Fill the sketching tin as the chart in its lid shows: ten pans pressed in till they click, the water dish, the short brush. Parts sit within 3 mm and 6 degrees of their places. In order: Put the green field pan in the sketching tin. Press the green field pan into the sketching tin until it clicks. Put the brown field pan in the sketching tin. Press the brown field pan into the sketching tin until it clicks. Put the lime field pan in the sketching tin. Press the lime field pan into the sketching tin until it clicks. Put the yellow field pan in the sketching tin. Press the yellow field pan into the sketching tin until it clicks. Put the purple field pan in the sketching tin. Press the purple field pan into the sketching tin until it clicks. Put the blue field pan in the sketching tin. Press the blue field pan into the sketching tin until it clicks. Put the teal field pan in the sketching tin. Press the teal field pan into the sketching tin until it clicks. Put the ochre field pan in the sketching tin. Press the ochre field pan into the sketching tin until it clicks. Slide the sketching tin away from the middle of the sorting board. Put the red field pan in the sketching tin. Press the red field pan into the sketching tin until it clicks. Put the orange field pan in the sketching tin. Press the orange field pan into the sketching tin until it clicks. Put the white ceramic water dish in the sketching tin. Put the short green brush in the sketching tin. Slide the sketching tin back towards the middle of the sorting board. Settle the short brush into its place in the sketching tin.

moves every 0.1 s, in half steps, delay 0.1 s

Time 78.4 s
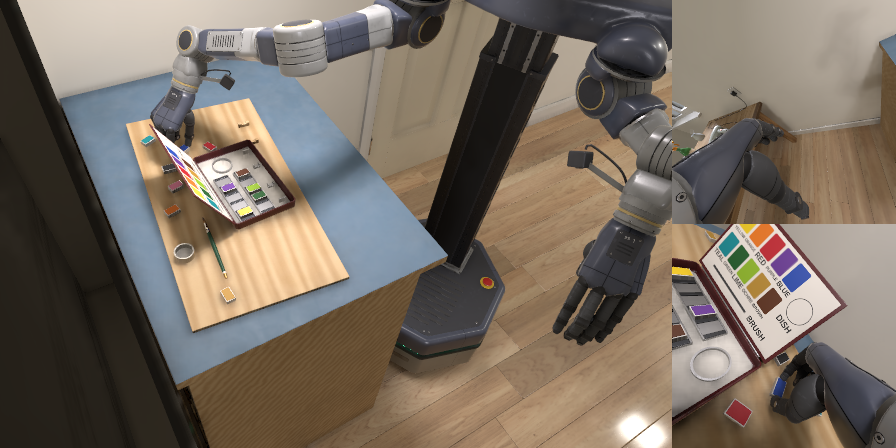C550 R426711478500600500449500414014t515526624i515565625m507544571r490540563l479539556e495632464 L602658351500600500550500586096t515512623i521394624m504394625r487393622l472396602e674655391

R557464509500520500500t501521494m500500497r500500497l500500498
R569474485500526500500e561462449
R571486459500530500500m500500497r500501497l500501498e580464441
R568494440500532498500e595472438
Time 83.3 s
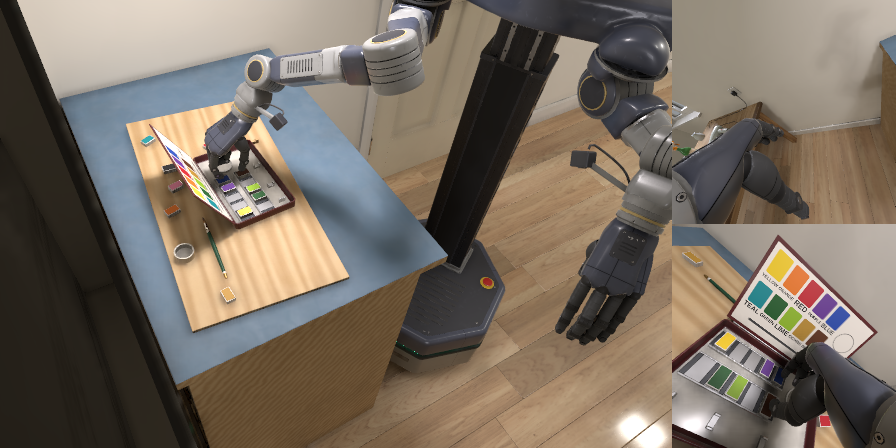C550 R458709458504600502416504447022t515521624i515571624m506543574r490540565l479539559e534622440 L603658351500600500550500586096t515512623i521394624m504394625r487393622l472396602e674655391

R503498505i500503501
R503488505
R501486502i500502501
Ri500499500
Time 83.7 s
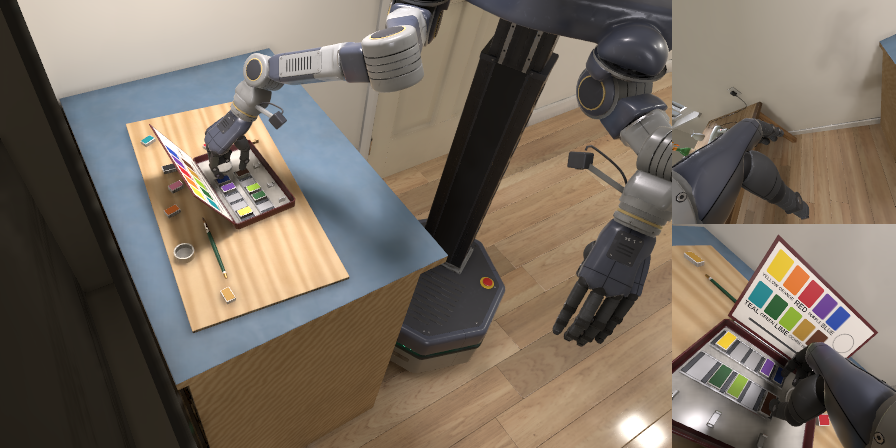C550 R458708458506600504416507446023t515521624i515574625m506543574r490540566l479539559e535620441 L602659350500600500550500586096t515512623i521394624m504394625r487393622l472396602e674655391

hold
hold
R492488515t500496500i500503500
R482476531t500495500i500505500
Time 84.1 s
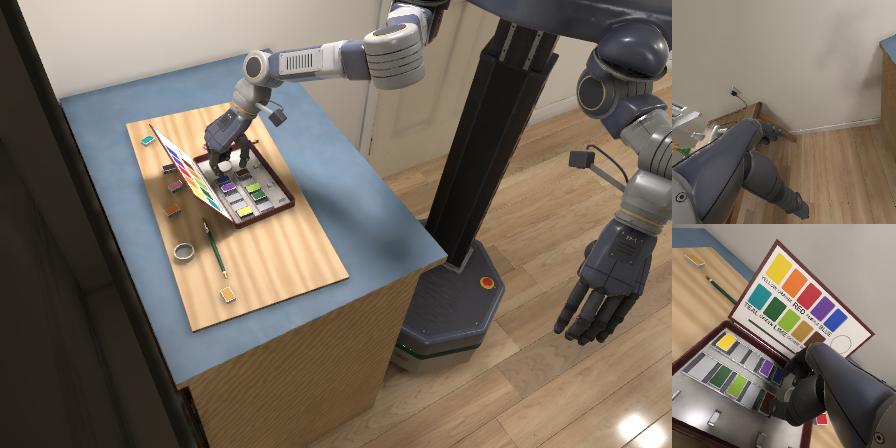C550 R458707458506600504416507446023t515521624i515573626m506543574r490540566l479539559e535620441 L602658350500600500550500586096t515512623i521394624m504394625r487393622l472396602e674655391

R468472550498496500500e452488520
R456474566498488501500e430492529
R446482574497482503500e413504539
R436492573497478503500e405514547
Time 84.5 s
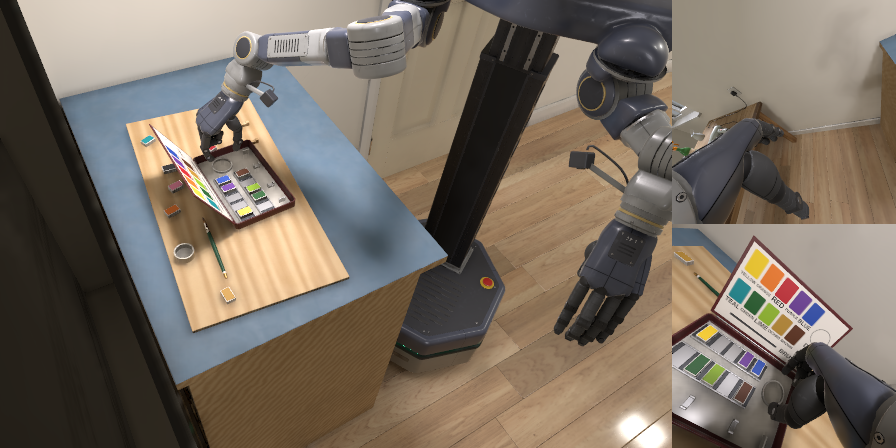C550 R452702468505600503418506443030t515516624i515578626m506543574r490540566l479539559e525618445 L602658350500600500550500586096t515512623i521394624m504394625r487393622l472396602e674655391

R424502562497476503500e405526554
R417508548497476503500e410530561
R410508532497476503500e419530565
R406504523497476503500e426532571
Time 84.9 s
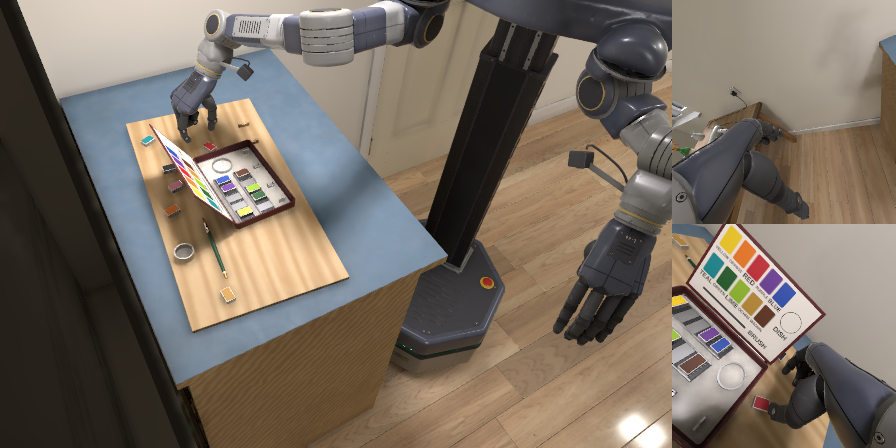C550 R435702481503600502430504429030t515516624i515578626m506544574r490540566l479539559e504622457 L602658351500600500550500586096t515512623i521394624m504394625r487393622l472396602e674655391

R405504519495480503500e433538575
R408506513495484503500e441542576
R422512510e455538568
R439516506500498502500
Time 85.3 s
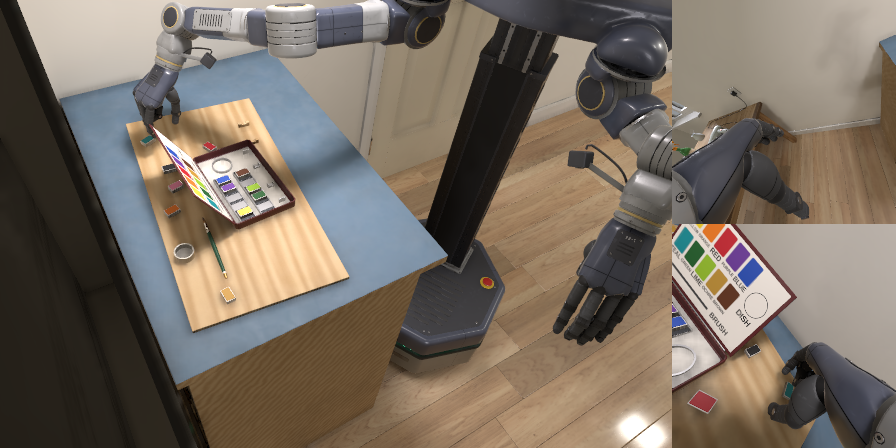C550 R414703485501600500442501419030t515516624i515578626m506544574r490540566l479539559e489630474 L602658351500600500550500586096t515512623i521394624m504394625r487393622l472396602e674655391

R462516503
R480516499
R492514498
R498508500
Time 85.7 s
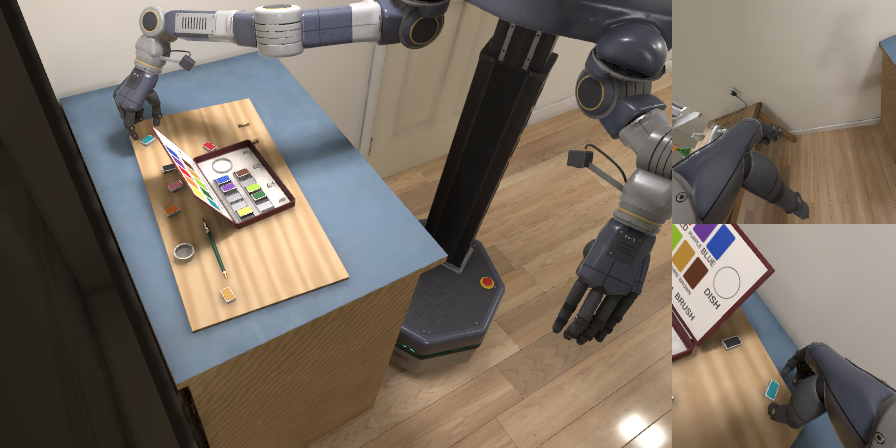C550 R404707486501600500443501418030t515516624i515578626m506544574r490540566l479539559e484636483 L602658351500600500550500586096t515512623i521394624m504394625r487393622l472396602e674655391

R500504500
R502500500
hold
hold
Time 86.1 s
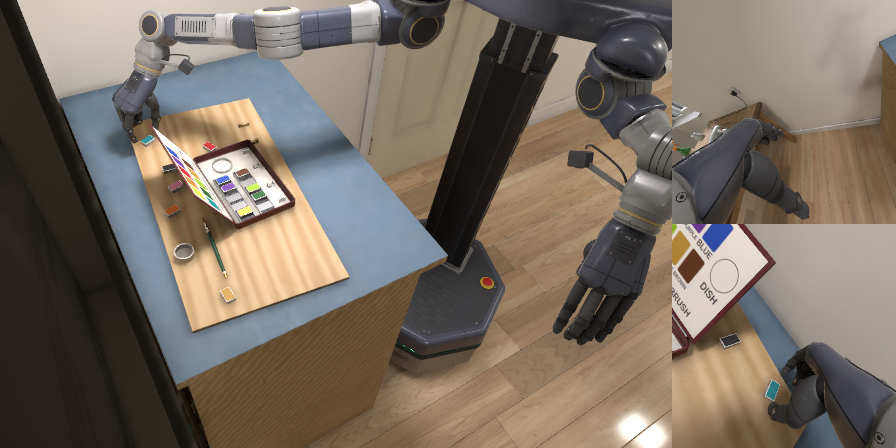C550 R404709486501600500443501418030t515516624i515578626m506544574r490540566l479539559e484637483 L602658351500600500550500586096t515512623i521394624m504394625r487393622l472396602e674655391

hold
hold
hold
R504498501
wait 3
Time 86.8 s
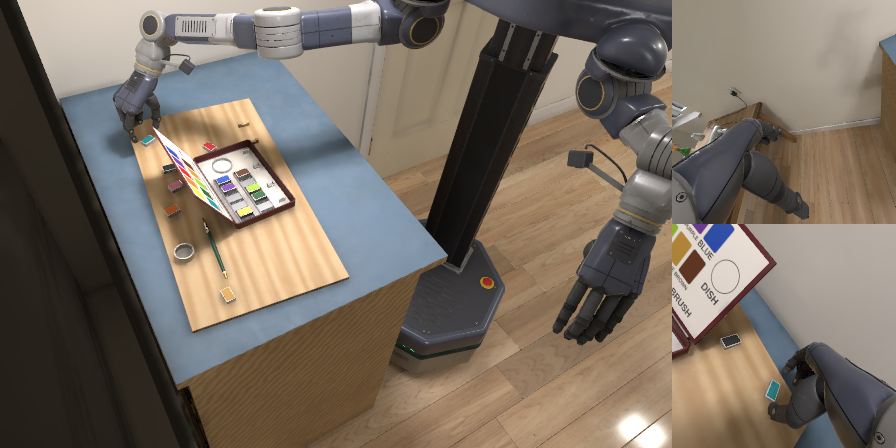C550 R404709486501600500443500418030t515516624i515578626m506544574r490540566l479539559e484637483 L602658351500600500550500586096t515512623i521394624m504394625r487393622l472396602e674655391

R502504500t501506500i500495500
R504510501
R504516501500500502500t500506500i500495500
R502518500t500504500i500495500
R502516500t500504500i500495500
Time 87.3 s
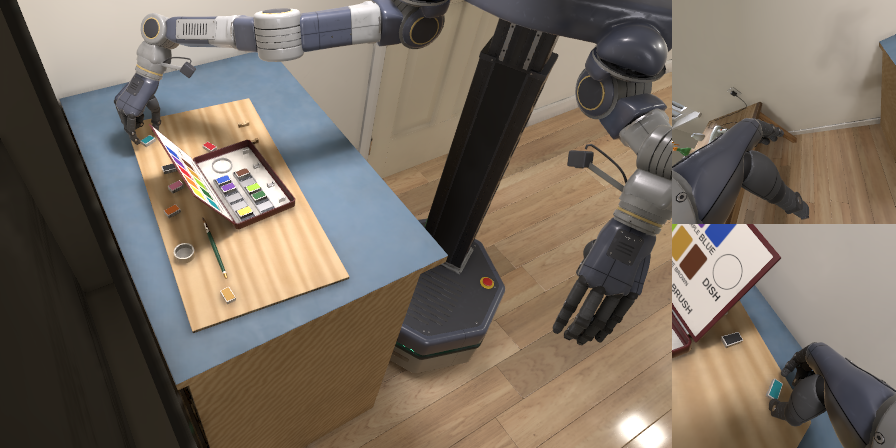C550 R404711486500600500443500418022t515521624i515574626m506543574r490540566l479539559e484639483 L602658351500600500550500586096t515512623i521394624m504394625r487393622l472396602e674655391

R501510502t500504500i500495500
R501504502t500504500i500494500
Rt500504500i500494500
Rt500501500i500498500
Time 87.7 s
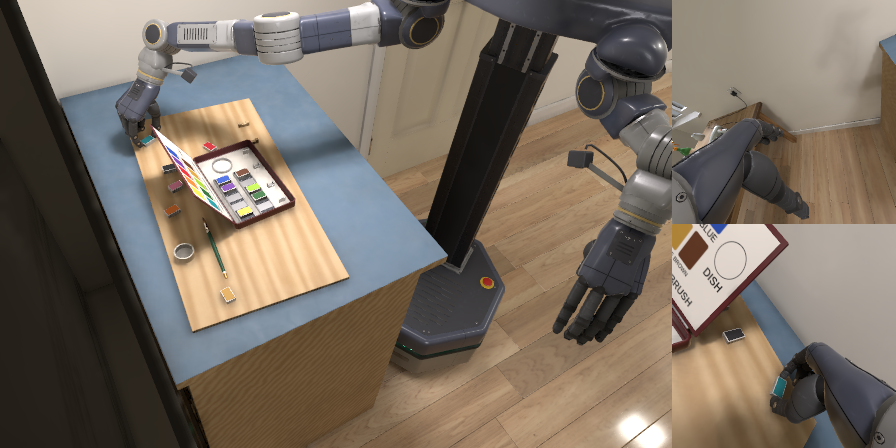C550 R404714486500600500443500418016t515525624i515569626m506543574r490540566l479539559e484640483 L602658351500600500550500586096t515512623i521394624m504394625r487393622l472396602e674655391

R504496501t500508498i501492498m500500499r500500499l500500499
R508484500t501516496i502485495m500500497r500500497l501500497
R517470498t502520494i503480493e508474481
R543462494m500500497r500500497e520456459
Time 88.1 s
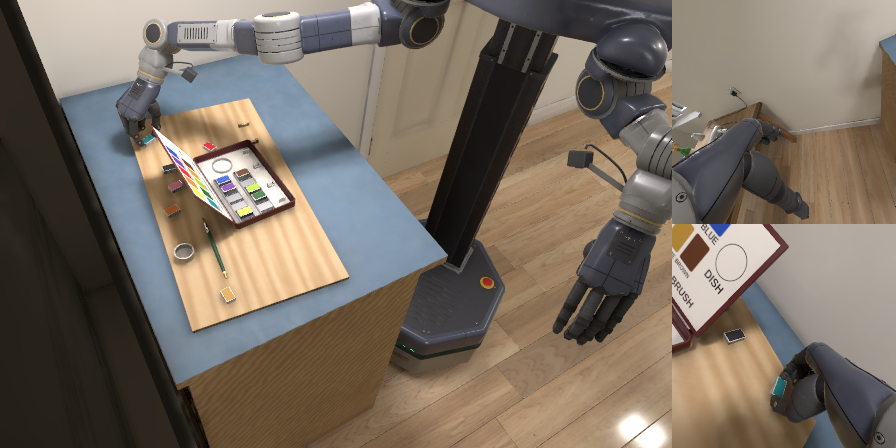C550 R404713486500600500443500418014t515526624i516567626m506544573r490540565l479539558e484639482 L601658351500600500550500586096t515512623i521394624m504394625r487393622l472396602e674655391

R573460486t502521494i503481494m500500497r500500497l501500498
R591464480500504500500m500500497l500500498
R600470478500508498500m500500497r500500497l500500498
R602476477500514498500m500500497r500500497l500500498e568454428
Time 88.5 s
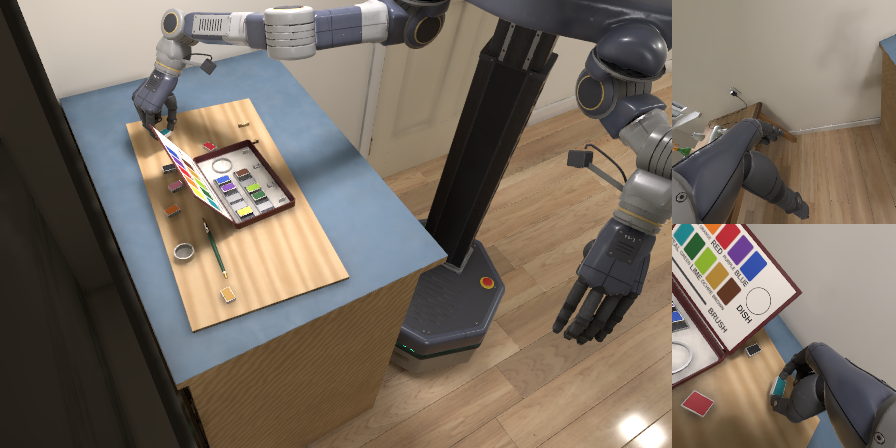C550 R418705483499600500442499419013t515527624i517566625m506544569r490540561l479539555e492629470 L602658351500600500550500586096t515512623i521394624m504394625r487393622l472396602e674655391

R601482470500518498500e578454430
R591492454500520498500m500500497r500501498l500501498e586466432
R577500436500520498500e591478437
R573506425500520498500m500500497r500501498l500501498e598482443
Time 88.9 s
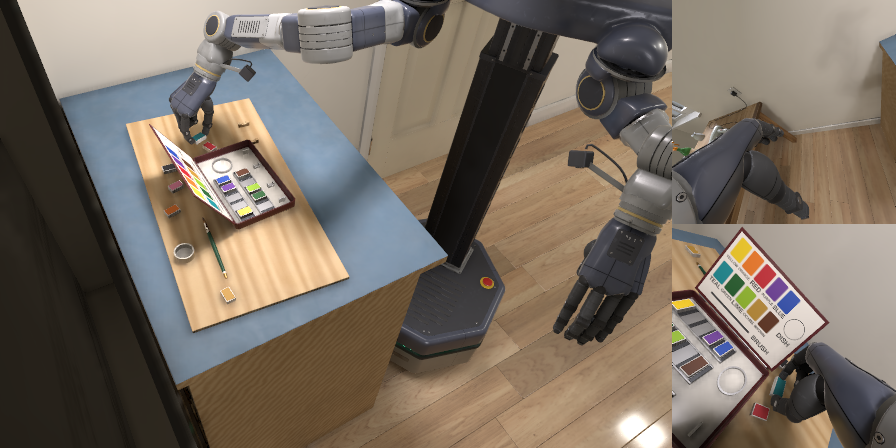C550 R439701475499600500432499427013t515527624i517566625m506544566r490540558l479540553e508620454 L602658351500600500550500586096t515512623i521394624m504394625r487393622l472396602e674655391

R574504423500520500500e607484449
R575502427500522500500e610482460
R576500430500520498500t503521494i501481494m500501499r499502499l500501499e614480471
R578502430500514498500e609482482
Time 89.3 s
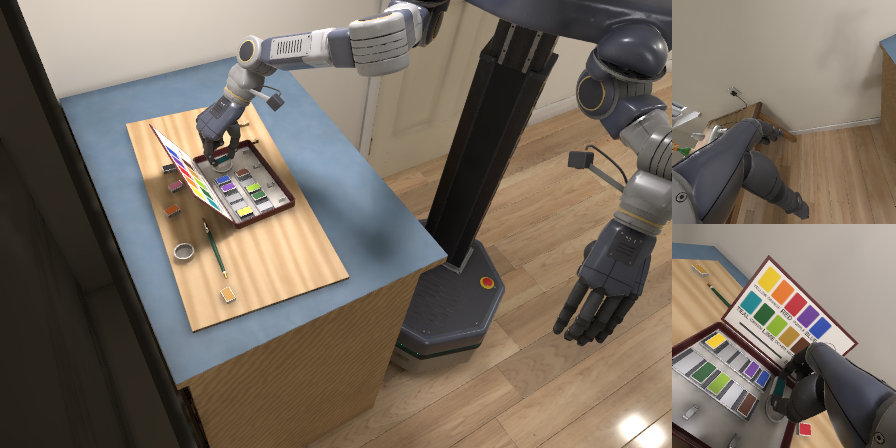C550 R455702458500600500421499439013t515527624i517566625m506544563r491541557l478541551e531616443 L602658350500600500550500586096t515512623i521394624m504394625r487393622l472396602e674655391

R578504432500508500500e608498486
R570508440500504500500e602520487
R559514452e579518494
R541516466e547508501
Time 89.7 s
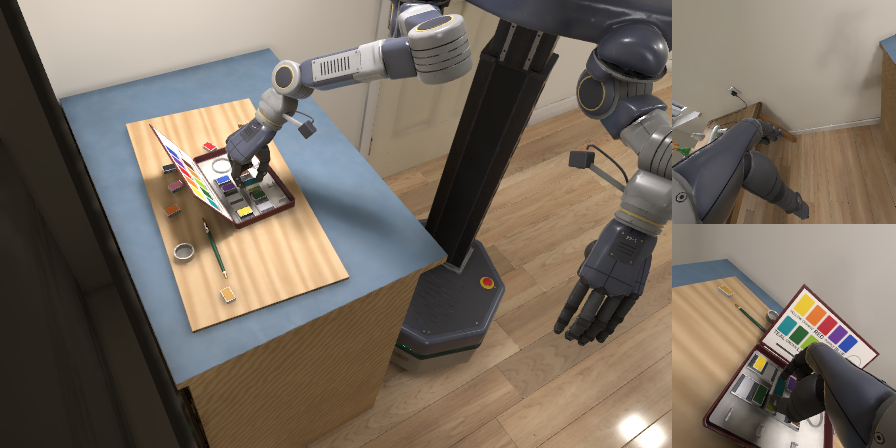C550 R472703444500600500416500445013t516527624i515566625m506545563r490542556l478542551e555615440 L602658350500600500550500586096t515512623i521394624m504394625r487393622l472396602e674655391

R523516481e525506500
R510514492e509508498
R504512499e503508497
Re500506498
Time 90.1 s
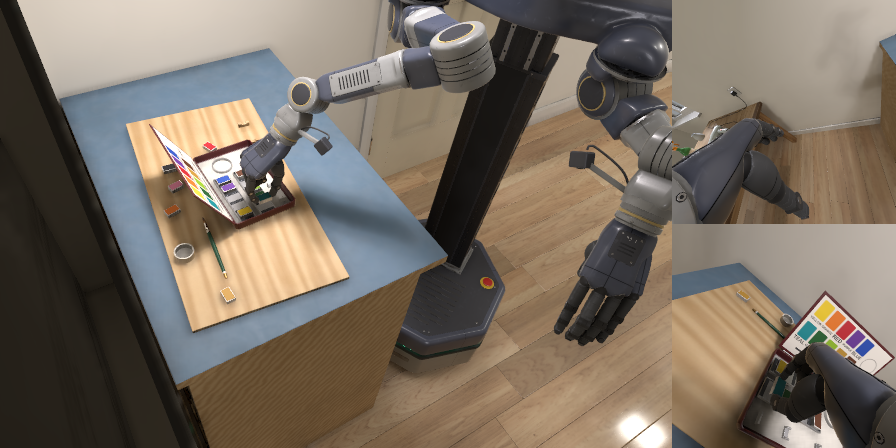C550 R478707438500600500416500445013t516527624i515566625m506545563r490542556l478542551e563617440 L602658350500600500550500586096t515512623i521394624m504394625r487393622l472396602e674655391

hold
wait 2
R500500502
hold
R497502503
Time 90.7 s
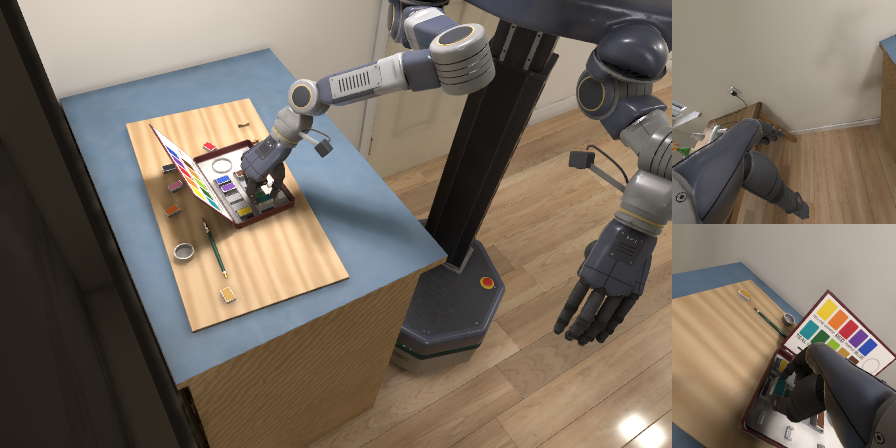C550 R478708438500600500416500445013t516527624i515566625m506545563r490542556l478542551e563618440 L602658350500600500550500586096t515512623i521394624m504394625r487393622l472396602e674655391

hold
hold
hold
R499506504
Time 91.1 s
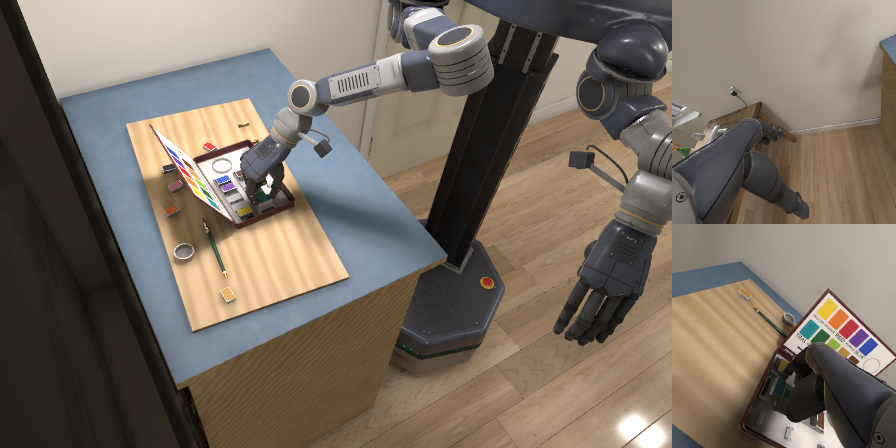C550 R478708438500600500417500445013t516527624i515566625m506545563r490542556l478542551e562618439 L602658350500600500550500586096t515512623i521394624m504394625r487393622l472396602e674655391

R497510505500502500500
R497514503
R500514502
R501512502
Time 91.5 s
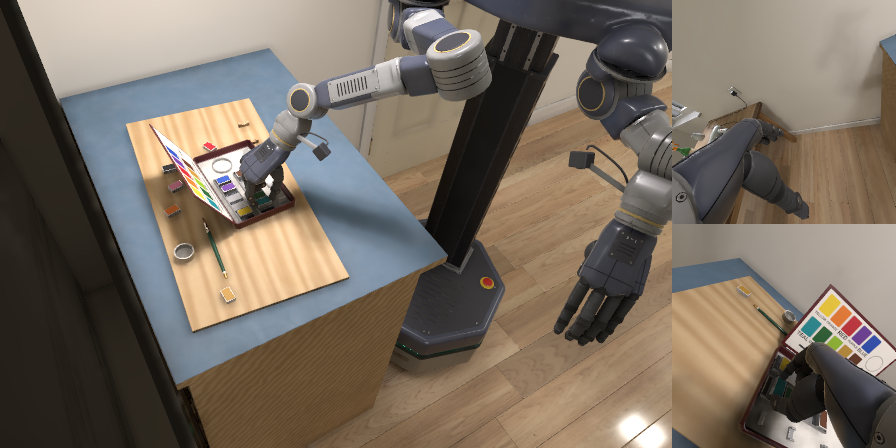C550 R478710438500600500416500446013t516527624i515566625m506545563r490542556l478542551e562620439 L602658350500600500550500586096t515512623i521394624m504394625r487393622l472396602e674655391

R501508502
R500506502
hold
R500506502
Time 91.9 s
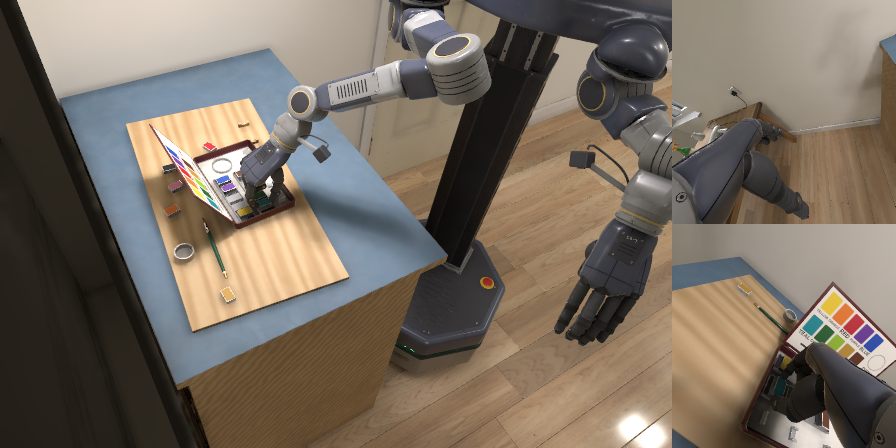C550 R478711438500600500416500446013t516527624i515566625m506545563r490542556l478542551e562622438 L602658350500600500550500586096t515512623i521394624m504394625r487393622l472396602e674655391

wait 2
R501502502
R501498502
R500492502e500486502
R500486502e497484503
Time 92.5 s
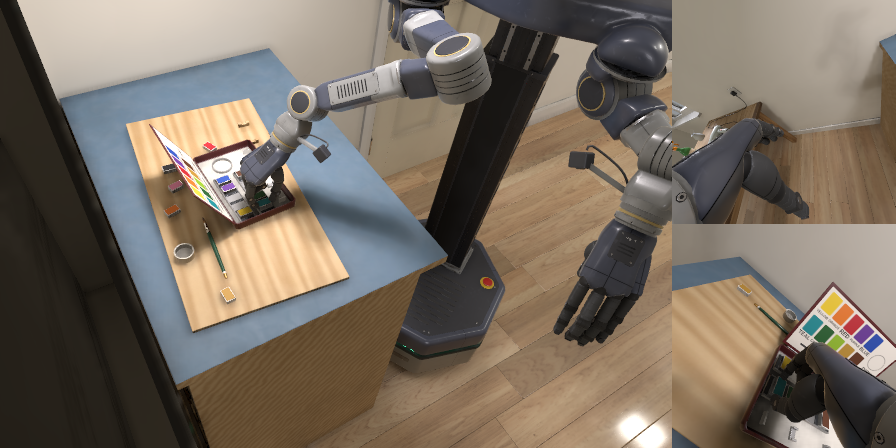C550 R478711438500600500416500446013t516527624i515566625m506545563r490542556l478542551e562622439 L602658350500600500550500586096t515512623i521394624m504394625r487393622l472396602e674655391

R499488504e500488502
R501492504e500494502
Re500498500
hold
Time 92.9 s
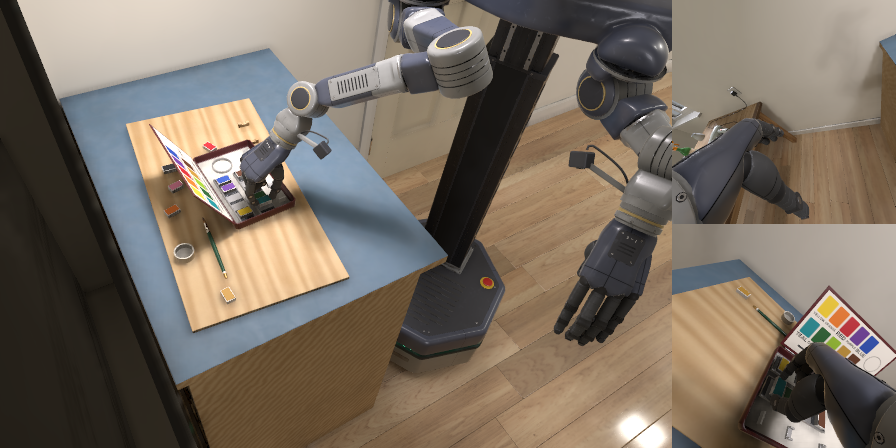C550 R478709438500600500416500446013t516527624i515566625m506545563r490542556l478542551e562619439 L602658350500600500550500586096t515512623i521394624m504394625r487393622l472396602e674655391

Rt501521493i503480493r500501500
R500500502
hold
R500502502500498500500
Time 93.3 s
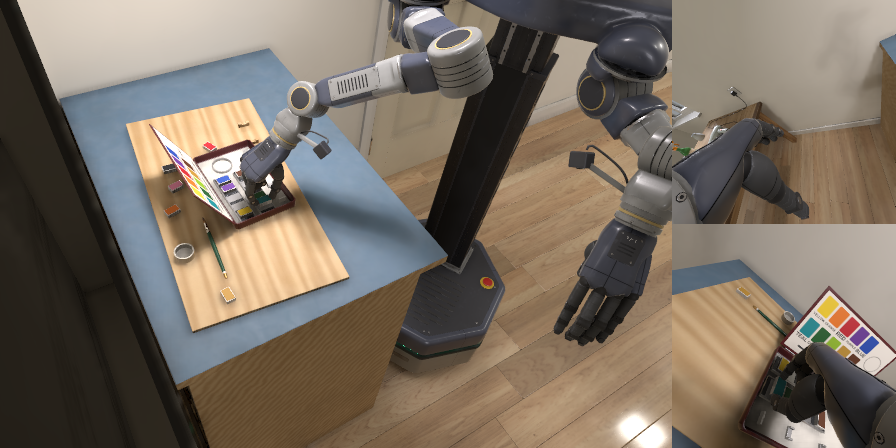C550 R478709438500600500416500446013t515527624i515566625m506545563r490543556l478542551e562619439 L602658350500600500550500586096t515512623i521394624m504394625r487393622l472396602e674655391

R502504500
R502508500
R501512502
R500512502
